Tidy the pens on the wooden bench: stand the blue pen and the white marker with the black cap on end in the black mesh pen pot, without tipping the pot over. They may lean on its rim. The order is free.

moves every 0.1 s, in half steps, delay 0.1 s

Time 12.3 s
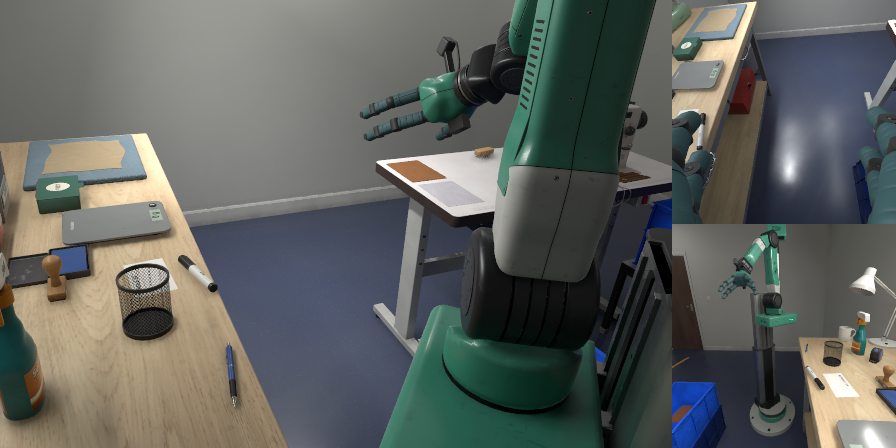C526 R533561473455557569587510549126t518426647i518574647m482574647r482426647e554477372

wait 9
R497502501t500501500i500499500m500499500r500501500
R484506502496498498500t500512500i500488500m500488500r500512500
R465514505493498497500
R440524508489496495500t500511499i500489499m500489499r500511499
R422532511486496496500t500507499i500490499m500490499r500510499
R405540515484494496500t500506500i500489500m500489500r500511500
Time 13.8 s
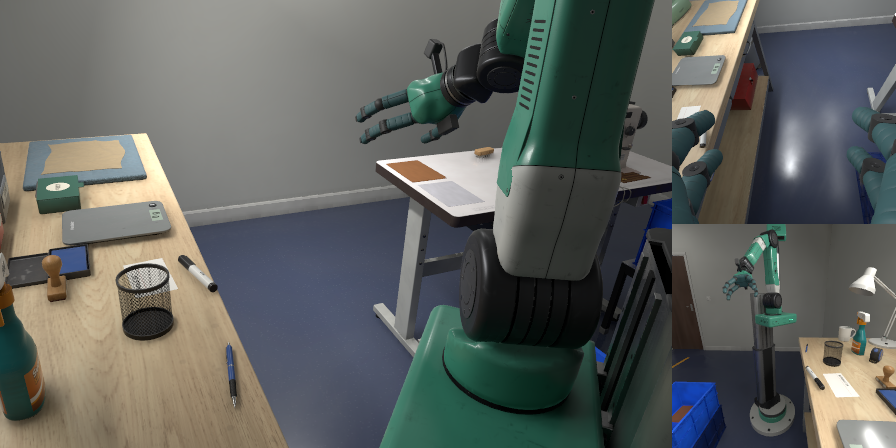C526 R525565474455561565586511549106t518439647i518561647m482561647r482439647e553477377

R398544516484494496500t500505500i500488500m500488500r500512500
R392548516483492495500t500506500i500488499m500488499r500512499
R392548516483492495500t500507500i500488495m500488495r500512495
R394550517484492496500t500508500i500488490m500488490r500512490
R394552515484494496500t500508500i500487485m500487485r500513485
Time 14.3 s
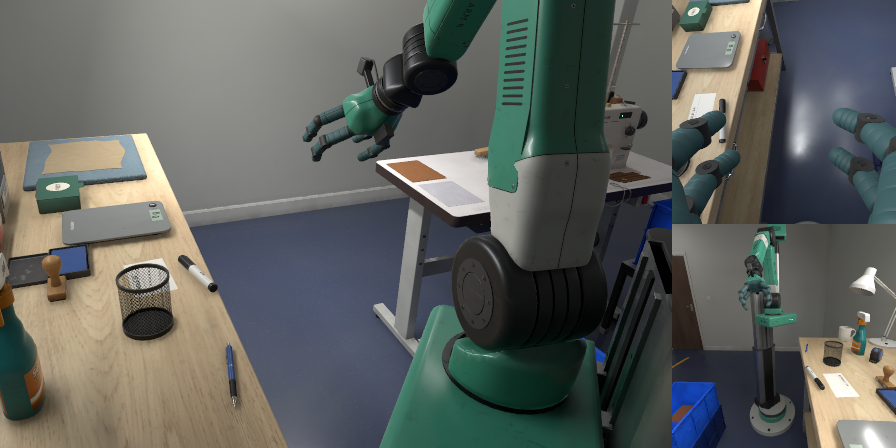C526 R500576477455572553584514552078t518449646i518542644m482542644r482458644e545480393

R394554515484494496500t500509497i500495493m500495493r500505493
R396552516484492496500t500509492i500496493m500496493r500504493
R396556516484492498500t500510489i500498497m500498497r500502497
R398556516484492498500t500510488i500499499m500499499r500501499
R398560516484492498500t500510497i500494498m500494498r500506498
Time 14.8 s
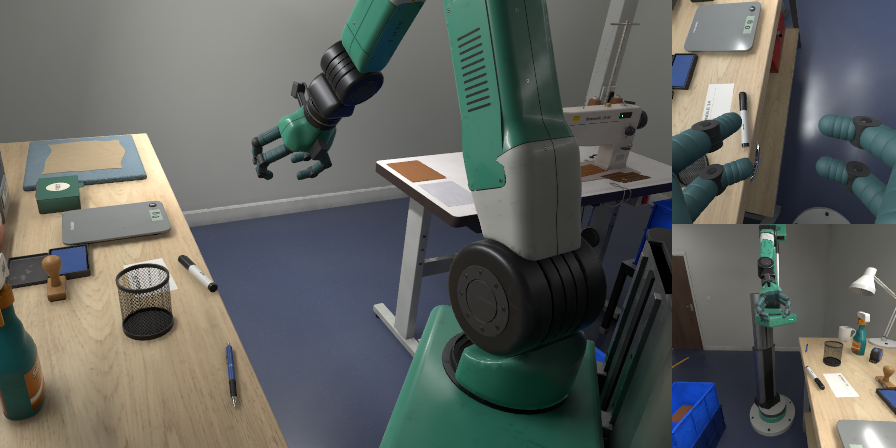C526 R475590480455580540581518555052t518464638i518532631m482532631r482469631e529488410

R400560517484492496500t500498502i500499499m500499499r500500499
R403564516484492496500t500499499i500500499m500500499r500500499
R403568514486492496500t500501497i500497499m500497499r500503499
R408572514486490498500t500509496i500489496m500489496r500512496
R412576513486490498500t500502496i500501500m500501500r500499500
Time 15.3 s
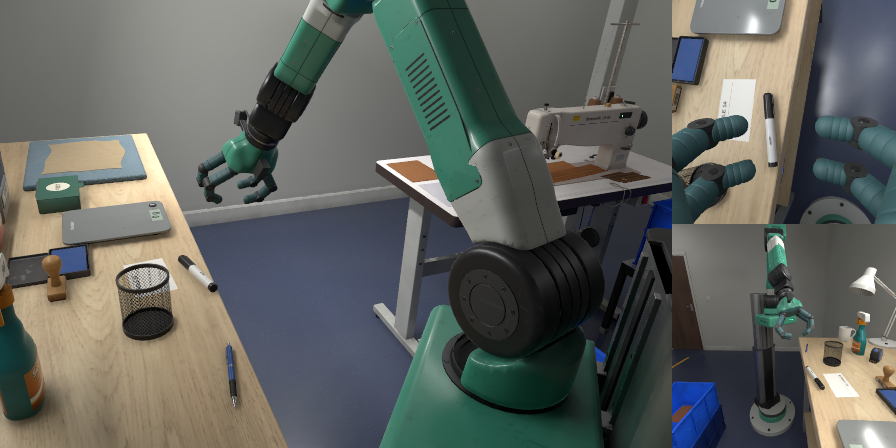C526 R451606484456586527578522558045t518468633i518529630m482529630r482471630e512504423

R420584515486490496500
R428590511488490497500t500497498
R447586508487488499500
R465574507487488499500
R482556506492488499500
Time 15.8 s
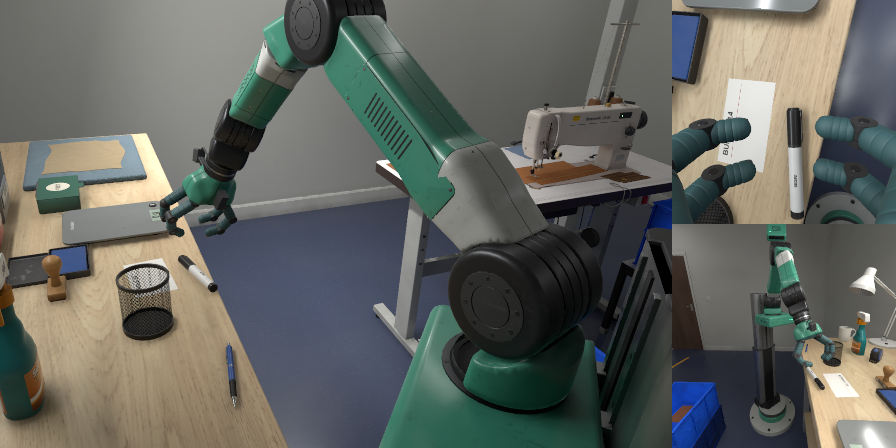C526 R434626486456589512573528562045t518469630i518530630m482530630r482469630e499524434

R490542502496490500500
R497524501
hold
hold
hold
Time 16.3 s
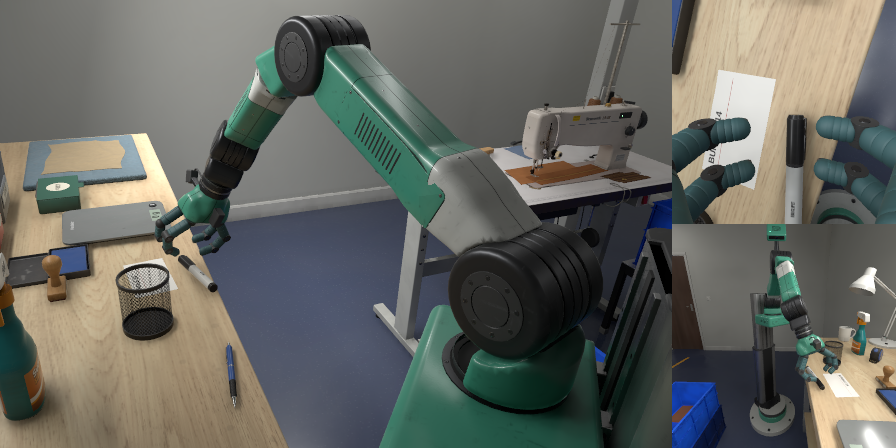C526 R432634486456589507570530565045t518469630i518531630m482531630r482469630e498530437

R501508498498500488500t500507500i500495500m500495500r500505500
R501518498495500476500
R499528497494500467500
R501534498494500463500i500495500m500495500r500505500
R500532500495498459500t500501500i500495500m500495500r500505500
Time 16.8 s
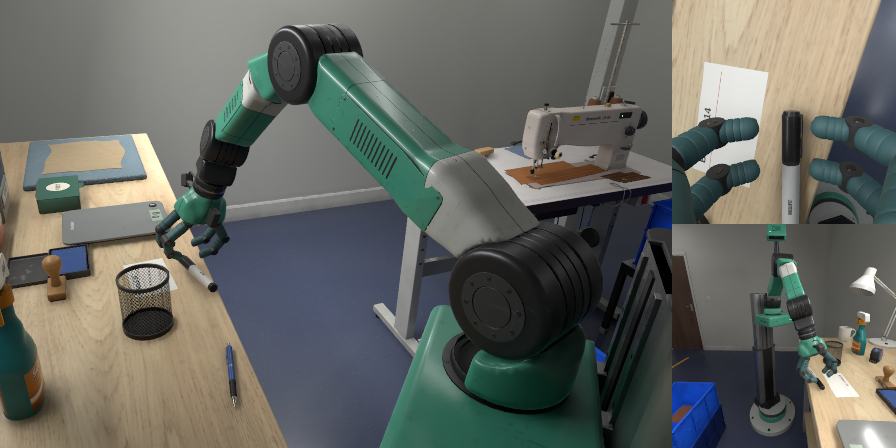C526 R433637486470595504574521565034t518476630i518526630m482526630r482474630e493536437

R499528502495498459500t500501500
R497522501496500464500t500496500i500495500m500495500r500505500
R498518499496500472500t500496500i500496500m500496500r500504500
R498512499498500484500i500496500m500496500r500504500
R500508500499500493500i500496500m500496500r500504500
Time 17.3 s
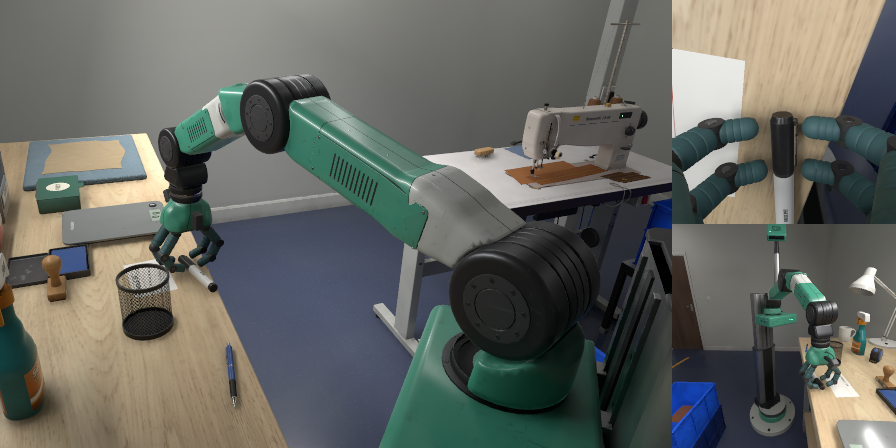C526 R434643486498600500576501565030t518473630i518519630m482519630r482480630e485553437

Ri500496500m500496500r500504500
Ri500496500m500496500r500504500
Ri500496500m500498500r500499500
Ri500496500m500501500r500499500
Ri500496500
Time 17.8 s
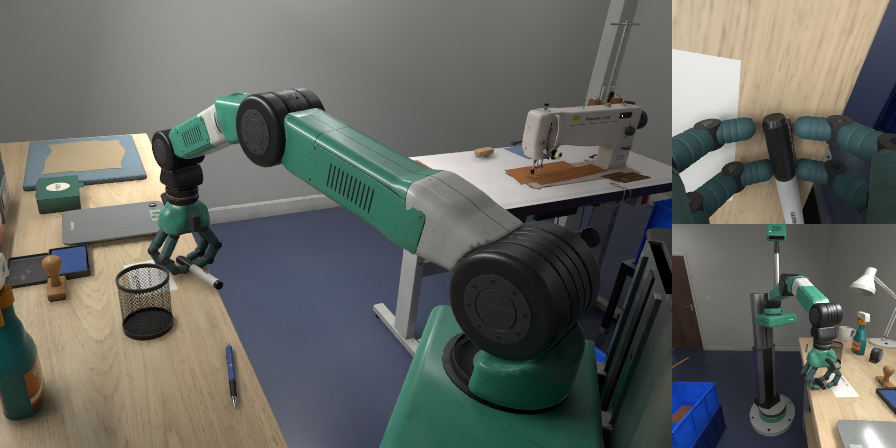C526 R434644486500600500576500565025t518473630i518514630m482516631r482483630e485555437

Ri500496500
Ri500496500
Ri500495500
Rt500506500i500499500m500498500r500502500
R500496500t500510498i500496497m500493497r500506497
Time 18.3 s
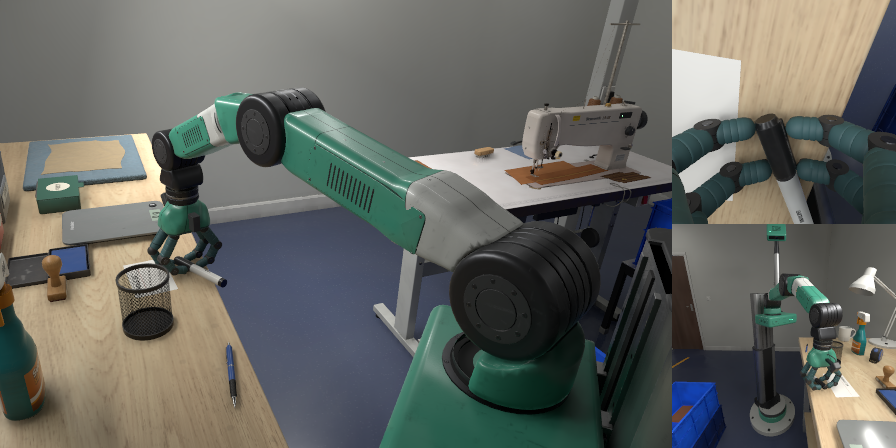C526 R434644486500600500576500565020t518473630i518509630m482517630r482482630e485555437

R500488500t500512497i500492494m500489495r500511495
R501474498500498504500t500511496i500487492m500488494r500512494
R500460494500496511500i500487492
R500446489500492522500t500508496m500490495
R501436483499486530500
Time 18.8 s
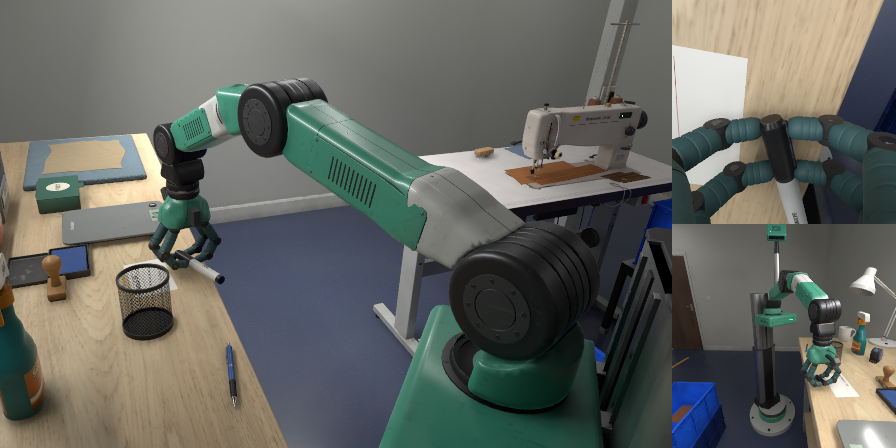C526 R434639485495600500575504566015t518479630i518509630m482514629r482485630e487545436

R500426474498482536500
R498420462498482536500
R494422452500482537500
R492426447500480537500
R492430445502478538500
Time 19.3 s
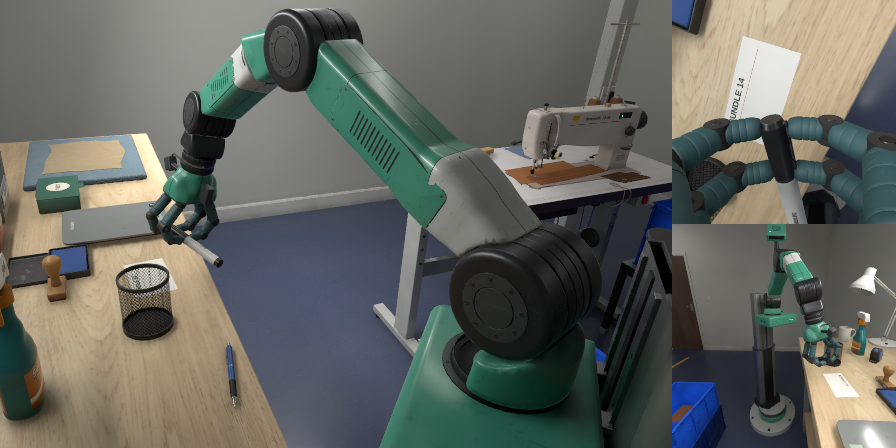C526 R432621476467594497561524576015t518479630i518509630m482514629r482485630e498521430

R491436444503478536500
R488440441504478536500
R486444440505478535500
R485448442509478536500
R485452442511480537500
